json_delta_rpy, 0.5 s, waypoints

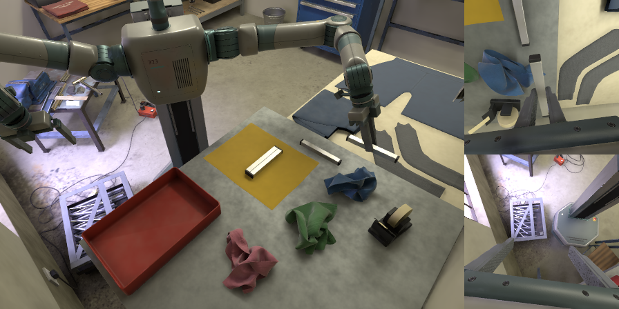R 350 -438 221, -38 0 -93, 0 100 0, 128. L 598 612 131, 35 24 -90, -56 83 0, 20. Base. Camera 1181 0 887, -67 14 -73, 25 97 -5

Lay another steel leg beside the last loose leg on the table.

{"right": {"position": {"x": -0.1, "y": -0.1, "z": -0.1}}, "left": {"position": {"x": -103.3, "y": -54.2, "z": -15.6}, "rotation": {"roll": -0.3, "pitch": 0.6, "yaw": -3.7}, "grip": 0.00}}
